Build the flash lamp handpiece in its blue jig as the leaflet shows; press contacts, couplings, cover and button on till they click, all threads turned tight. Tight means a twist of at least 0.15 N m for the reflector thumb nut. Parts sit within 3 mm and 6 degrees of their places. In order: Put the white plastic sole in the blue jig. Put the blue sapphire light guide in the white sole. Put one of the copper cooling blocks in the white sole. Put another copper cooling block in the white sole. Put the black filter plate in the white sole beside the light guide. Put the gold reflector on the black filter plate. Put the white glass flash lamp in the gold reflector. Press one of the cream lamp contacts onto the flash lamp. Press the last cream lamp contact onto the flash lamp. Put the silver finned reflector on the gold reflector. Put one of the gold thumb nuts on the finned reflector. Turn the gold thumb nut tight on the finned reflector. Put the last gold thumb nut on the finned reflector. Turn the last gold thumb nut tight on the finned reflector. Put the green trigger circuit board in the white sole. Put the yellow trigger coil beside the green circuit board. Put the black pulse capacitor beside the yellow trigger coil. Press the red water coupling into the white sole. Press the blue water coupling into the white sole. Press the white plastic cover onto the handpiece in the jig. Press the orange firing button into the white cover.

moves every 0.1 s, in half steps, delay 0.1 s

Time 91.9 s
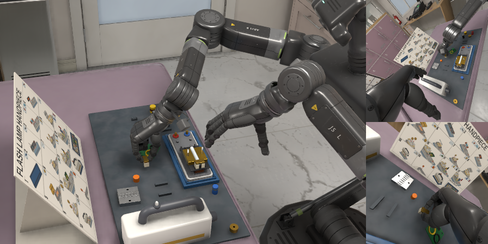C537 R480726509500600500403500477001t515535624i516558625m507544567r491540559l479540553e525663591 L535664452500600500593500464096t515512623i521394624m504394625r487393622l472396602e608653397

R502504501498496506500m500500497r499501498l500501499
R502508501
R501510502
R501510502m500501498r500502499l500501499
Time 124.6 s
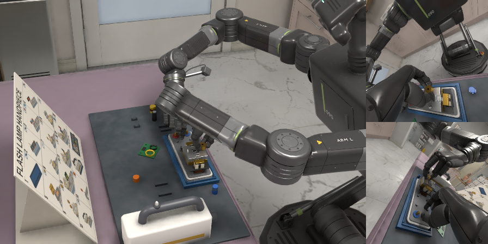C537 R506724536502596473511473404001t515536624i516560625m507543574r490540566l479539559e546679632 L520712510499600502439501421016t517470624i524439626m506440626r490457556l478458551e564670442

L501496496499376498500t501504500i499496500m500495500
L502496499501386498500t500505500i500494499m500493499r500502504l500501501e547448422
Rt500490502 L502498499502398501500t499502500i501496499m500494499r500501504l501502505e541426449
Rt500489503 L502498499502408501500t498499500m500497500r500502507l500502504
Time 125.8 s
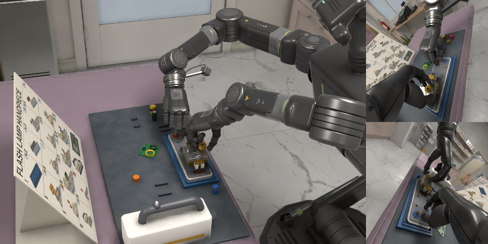C537 R506724536502596473511473404001t515535623i516560625m507543574r490540566l479539559e546679632 L521712509500600500594500466025t515473624i523434625m506433625r490460566l478461559e577636435

L499496502500384500500
L501496502499376502500
L499496502499376502500e453542589
Rt499485503 L500498500500376500500e439598570
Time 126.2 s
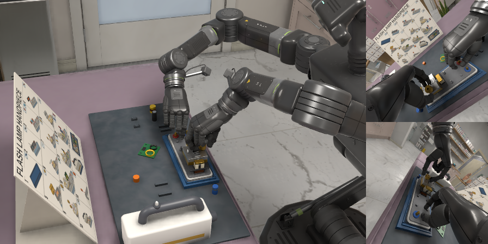C537 R506724536502596473511473404001t515535624i516560625m507543574r490540566l479539559e546679632 L520712510499600500591501542025t515473624i523434625m506433625r490460566l478461559e570637453

Rt499485503 L502502499501392498500e444618553
L504504499499436498500
Rt499484502 L504500499499476498500
Rt498484502
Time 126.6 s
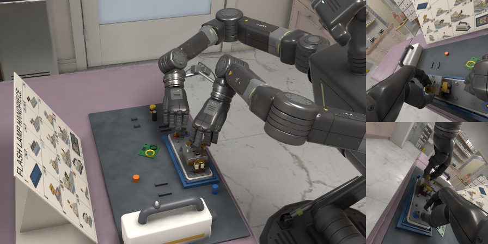C537 R505724536502596473511473404001t516535624i516560625m507543574r490540566l479539559e546679632 L520712510499600500552501586025t515473624i523434625m506433625r490460566l478461559e563652460

hold
Rt498484503
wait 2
L500498500
hold
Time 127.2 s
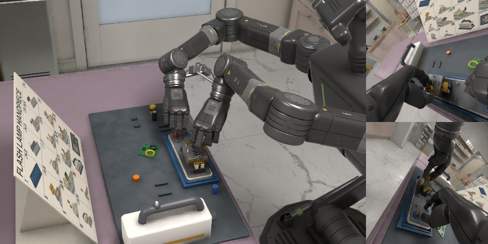C537 R506724536502596473511473404002t515535624i516560625m507543574r490540566l479539559e546679632 L520712510500600500551500586025t515473624i523434625m506433625r490460566l478461559e563652460

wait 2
L500500500500504500500t500496500i500504500m500504500
L501500498500514500500t500495500m500505500
L502500499500534500500i500504500
Rt498483502 L502498499500564500500t500496500i500504500m500499500e504522441
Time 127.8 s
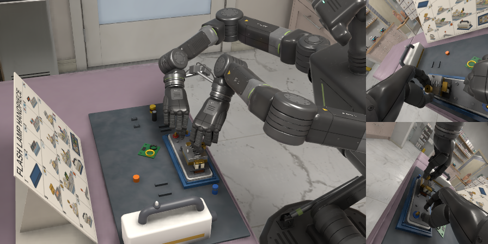C537 R506724536502596473511473404002t515535624i516560625m507543574r490540566l479539559e546679632 L520712510500600499556501583018t515469624i523437625m506436625r490460566l478461559e563651457

L502498499500592500500t500496500i500504500
L501500496502612501500t500497499i500501499m500503499
L501498496502624501500t501487495i499506497m500509497r500500498l501500498e537508390
L501498496500624500500t501477490i498510496m500513495r500500497
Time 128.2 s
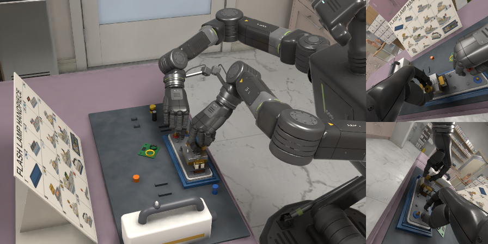C537 R506724536502596473511473404002t515534623i516560625m507543574r490540566l479539559e546679632 L520712510500600500595500531016t516468625i524438625m506437625r490460566l478461559e567655439

L501498496500620500500t501473489i498512496m500513495l501500497
Rt499484503 L501498496502610501500r500500497
L499496496502598501500r500500497l501500498
L497496497502592501500m499513494l500500498
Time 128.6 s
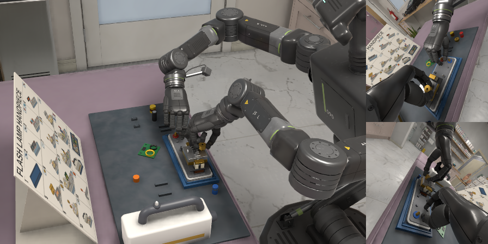C537 R506724536502596473511473404003t515534623i516560625m507543574r490540566l479539559e546678632 L521712510500600499589500454012t517466624i524440625m507438625r490460562l479461556e574662424

L497498497502590501500t499475490r500500497l500500498
L497498497502588499500e494538500
L497498497502590499500t499475489r500499497l500499498e485534517
L496496499502594499500
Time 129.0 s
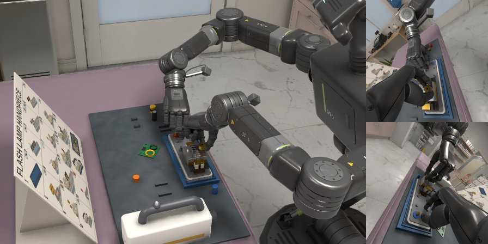C537 R506724536502596473511473404003t515534624i516560625m507543574r490540566l479539559e546679632 L521712509500600499546500411012t518466624i524440625m506439625r490460559l479461554e573669424

L496496499502600501500
Rt499484503 L496498501500610500500t498475489r500499498l500499498e457528581
L496498501500620500500
L495498503501628498500e451488630
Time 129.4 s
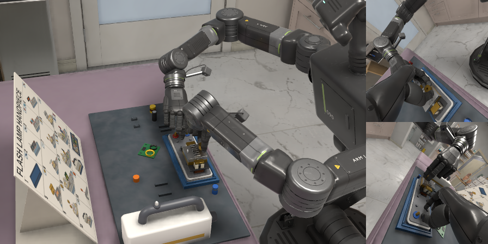C537 R506723536502596473511473404003t515534624i516560625m507543574r490540566l479539559e546679632 L520712509499600500476499403011t518465624i524440625m506439625r490459557l478459552e565675438

Rt500485503 L497498503501624498500t497476490r500498499l500499499e459462638
L499496504501584498500
L499496504500536500500
L501496504500508500500
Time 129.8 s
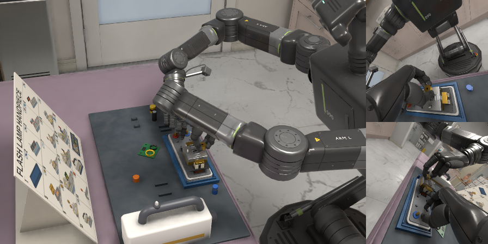C537 R506723536502596473511473404002t515534624i516560625m507543574r490540566l479539559e546679632 L520712509500600501419501441011t518465624i524439625m506438625r490457556l478458550e560670455

Lt496476490
Rt499485503
L500498500
hold
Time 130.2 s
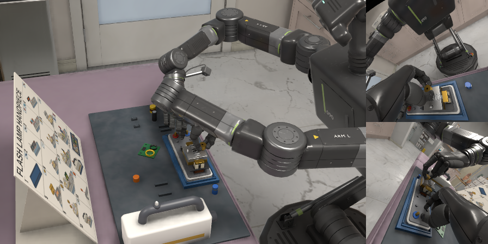C537 R506723536502596473511473404003t515534625i516560625m507543574r490540566l479539559e546679632 L520712509500600500418500442012t518465624i524440625m506438625r490457556l478458550e560670456

R504520501 Lt495476490
hold
Rt499484502 L501498502500494500500t497484494i499507497m500509496
L501496504500480500500t500496499i500502499m500502499e502494484
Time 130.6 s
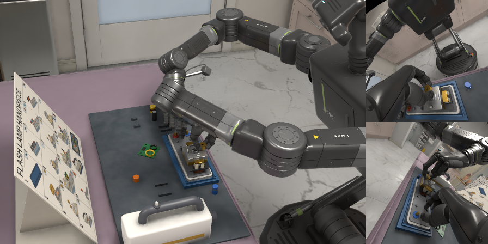C537 R506723536502596473511473404002t515535625i516560625m507543574r490540566l479539559e546679632 L520712509500600501418500443012t517465624i524440625m506438625r490457556l478458550e560670456

L498496506500458500500t501501500i500499500m500499500
Rt499483502 L499496504500422500500t501501500i500498500e520494420
L501498502500392500500t500501500i499498500m500499500
L502496499501378498500t500501500i499498500m500497500e545482382
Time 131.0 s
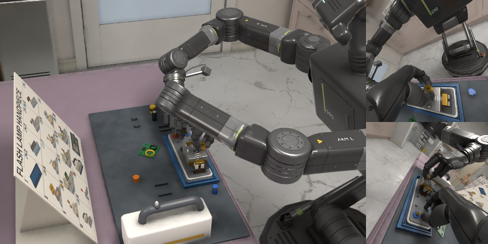C537 R506723536502596473511473404002t515535624i516560625m507543574r490540566l479539559e546678632 L519712509500600500446499416017t517468624i525437625m506437625r490457556l478458550e564669441

L504496499502380499500t500502499i499498500
L504496499502390501500t501502499i500498500
Rt498483502 L504496501502400501500i501500500e540434453
L504498501502412501500t500502500r500501502l500501501
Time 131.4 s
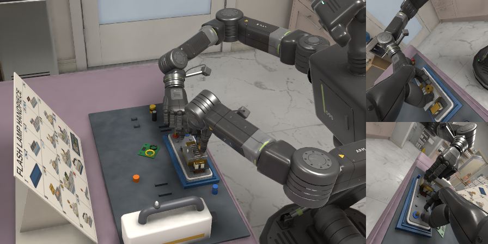C537 R506723536502596473511473404003t515534624i516560625m507543574r490540566l479539559e546679632 L520712509500600499521499402022t517471624i524434625m506434625r490457556l478458550e573661425

L502498501502418501500t499502501i500499500r500502504l500501503
L502500501502422501500r500501503e520410518
L502498501500424500500t498501500r500502507l501502505
L502498501500424500500t499500500l501501503e503446534
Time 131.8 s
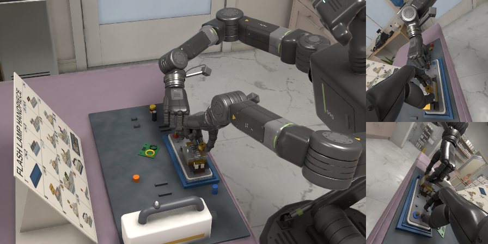C537 R506724536502596473511473404003t515534624i516560625m507543574r490540566l479539559e546679632 L520712509500600500570500429024t516473624i524434625m506434625r490458559l478459553e577643428

Re500504500 L502498501500422500500t499500500l501502504e486502521
L500498500502418501500r500500502l501501503e477522523
Rt499484503 L499500502500402500500r500500502
L499498502500388500500l500500502
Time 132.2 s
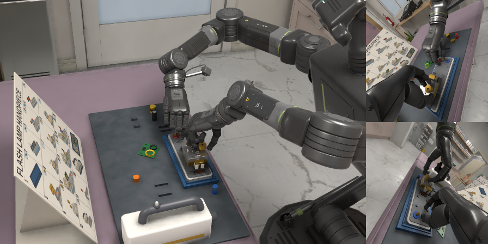C537 R506724536502596473511473404003t515534624i516560625m507543574r490540566l479539559e546678632 L521712509500600500595500468024t515473624i524434625m506434625r490460564l479461558e575643431

Rt499484503 L501498502500378500500e467478611
L499498502500376500500e460516605
L499498502498376499500e450568590
L502502501499382498500e453586580
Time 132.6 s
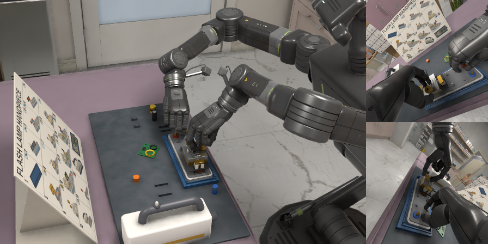C537 R506724536502596473511473404002t515535624i516560625m507543574r490540566l479539559e546678632 L520712510499600501584501554024t515473624i524434625m506434625r490460566l479461559e566646453

L504500499499422498500
L504500499499468498500
hold
hold
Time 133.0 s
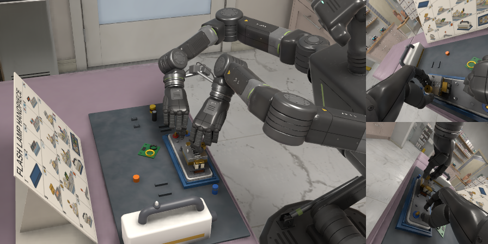C537 R506724536502596473511473404002t515534624i516560625m507543574r490540566l479539559e546678632 L520712510500600500551500586024t515473624i524433625m506434625r490460566l479461559e563652460

hold
L502500501500506500500t500495500i500504500m500505500
L502500499500516500500
L502500499500540500500m500502500
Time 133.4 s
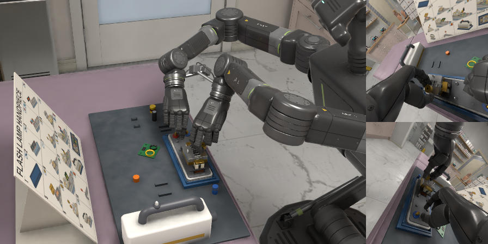C537 R506723536502596473511473404002t515534624i516560625m507543574r490540566l479539559e546678632 L520712510500600500555501583019t515470624i524436625m506436626r490460566l479461559e563652459

L502498499500570500500t500496500i500504500m500499499e507516438
L502498499500596500500t500496500i500504500m500498500
L501500496502614501500t499498500i500499500
L501500496500624500500t500491497i499504499m500506499r500500499l500500499e535516389
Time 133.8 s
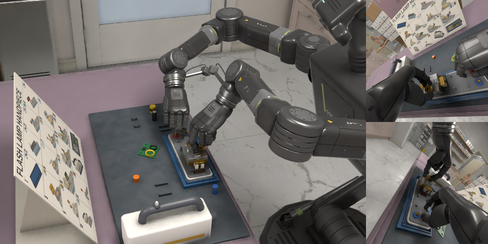C537 R506723536502596473511473404002t515534624i516560625m507543574r490540566l479539559e546678632 L520712510500600500593500538016t516468625i524438625m506435625r490460566l479461559e566654444

L502500494500626500500t501481493i498508497m500511496r500500497l501500498
L501498496502618501500t502473488i498513495m499514494l501500497e539526411
L499498498502606501500r500500497
L499496498502596501500t500474489i498512496m500513495r500500497l501500497
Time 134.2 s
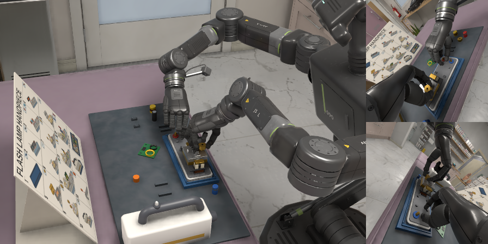C537 R506723536502596473511473404003t515534624i516560625m507543574r490540566l479539559e546678632 L521712510500600499591500459011t518465624i524440625m505437625r491460563l479461557e573659426

Rt499483502 L497496497502592501500t499475489
L497496497502590499500r500500497l500499498
L496498499502590499500r500500497l500500498e491542504
Rt499483503 L496498499502592499500
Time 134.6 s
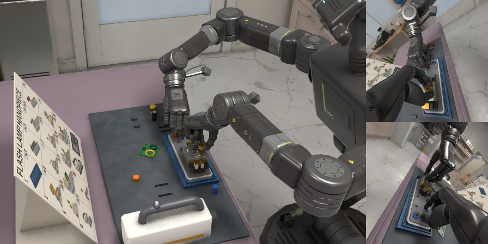C537 R506724536502596473511473404003t515534624i516560625m507543574r490540566l479539559e546678632 L521712509500600499549500413012t519465624i524440625m507438625r491460560l479461554e574667423

L496496499502596501500t498474489r499499498l500499498e473540538
L498496501500602500500
L498498501501612498500
L497498503501622498500t496475489r500499498l500499499e449512615
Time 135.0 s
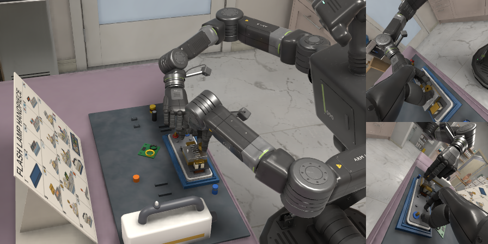C537 R506723536502596473511473404003t515533624i516560625m507543574r490540566l479539559e546678632 L520712509499600499482499402011t519465624i524440625m507438625r490459558l479460552e567674433

Rt500484502 L497498503501628498500e453482632
L499496504501618498500e465460633
L499496504501576498500r500498499l500499499
hold
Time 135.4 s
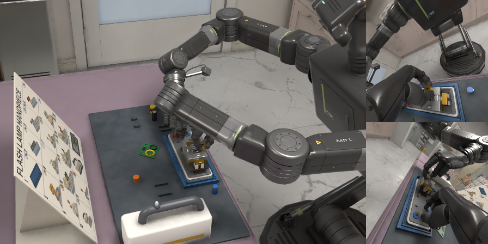C537 R506724536502596473511473404003t515534624i516560625m507543574r490540566l479539559e546678632 L520712509500600500422500438012t519465624i524440625m507438625r490459556l478459551e561671451

hold
hold
Rt500485503 L502498501500500500500
hold
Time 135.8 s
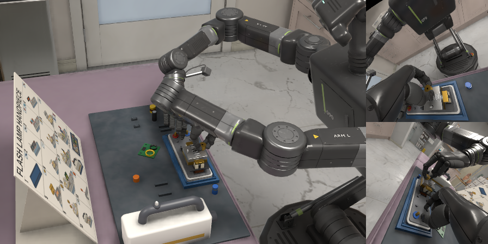C537 R506724536502596473511473404003t515534624i516560625m507543574r490540566l479539559e546678632 L520712509500600501418501442012t519465624i524440625m507438625r490457556l478458551e560670456

Lt495475489
hold
Rt499485503
L501498502500492500500t497486495i499506498m499507497
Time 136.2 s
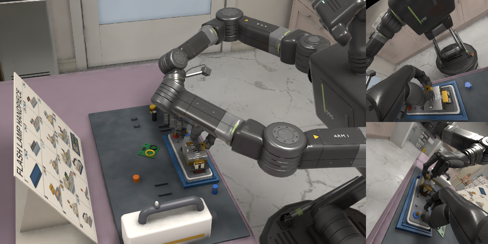C537 R506724536502596473511473404002t515534624i516560625m507543574r490540566l479539559e546678632 L520712509500600501418501443012t518465624i524440625m507437625r490457556l478458551e560670456

L501496504498478499500t500499500i500501500m500501500e503492482
L501496504498450499500t501501500i500499500m500499500
L501496504500414500500t501501500i500498500e523496411
L502498501502388501500t500501500i500498500m500498500
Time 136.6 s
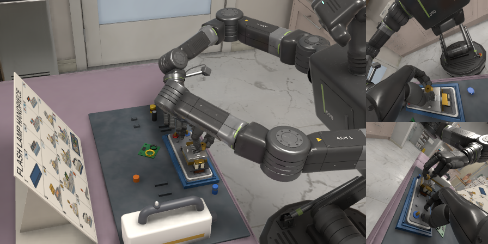C537 R506724536502596473511473404002t515535624i516560625m507543574r490540566l479539559e546678632 L520712509500600499440499420017t519469625i524438625m507436625r490457556l478458551e562669446

Rt499484503 L502498499502376501500i499498500m500497500e549478385
Rt499484503 L504498499502380499500t500502499i499497500m500497500
Rt499484503 L504496501502394499500e543446435
L504498501502402501500i500499500
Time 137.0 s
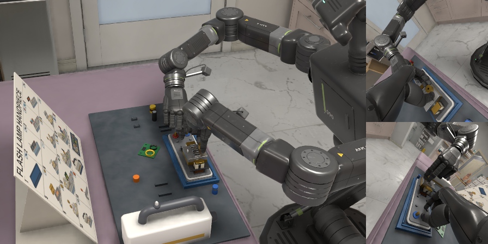C537 R506723536502596473511473404002t515534625i516560625m507543574r490540566l479539559e546678632 L520712509500600500516500401022t518471624i523434625m507433625r490457556l478458551e572663427

L502498501502412501500
L502498501502420501500t500499500e523412506
Rt499483502 L500498500500424500500t499501501r500501504l500501503
L502498501500424500500t498501501i500499500
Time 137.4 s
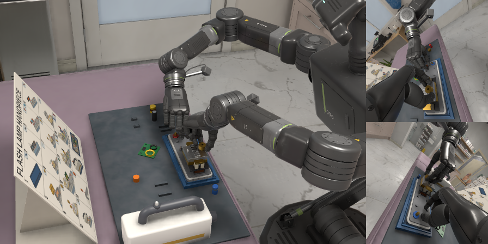C537 R506723536502596473511473404002t515534625i516560625m507543574r490540566l479539559e546678632 L520712509500600500567500426023t518471624i523435625m507433625r490457556l478458551e577646427

L502498501500424500500r500502507l501502506e500460531
L502498501500422500500t498501500l500501503e484506519
L500500500502416501500r500500503l501502503e471538523
L500500500500400500500r500500502l501501503e463522550
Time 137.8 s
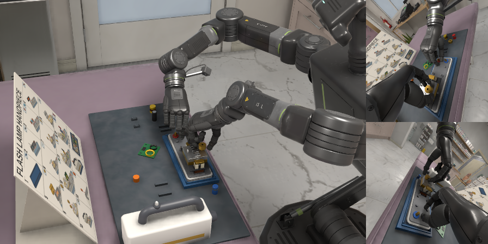C537 R506723536502596473511473404002t515534624i516560625m507543574r490540566l479539559e546678632 L521712510500600500593500464024t516473625i523434625m507433625r490459563l478460556e576641431

Rt499483502 L499496502500386500500r500500502
L501498502500378500500l500500502
L499498502500374500500r500500502e460516605
L500498500498374499500r500501501l500500501e451572594
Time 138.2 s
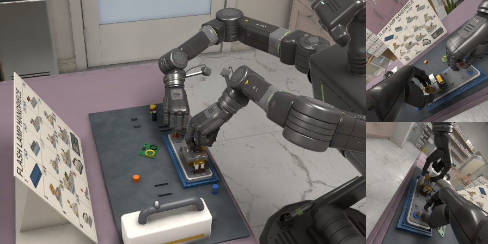C537 R506724536502596473511473404002t515534624i516560625m507543574r490540566l479539559e546678632 L520712510499600501587500549025t515473625i523434625m507433625r490459565l479461559e567644449

L504500501499390498500e457584579
L506504500499434498500
L504500499499474498500
Rt499483503
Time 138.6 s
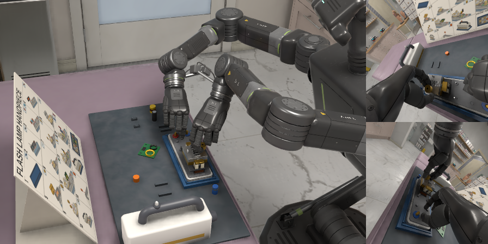C537 R506724536502596473511473404002t515534623i516560625m507543574r490540566l479539559e546678632 L520712510499600500552501586025t515473625i523434625m507433625r490460566l479461560e562654459

hold
Lt500498500i500501500m500501500
L501500498500508500500t500494500i500505500m500505500
L501500498500520500500
L501498498500546500500t500495500i500505500m500505500
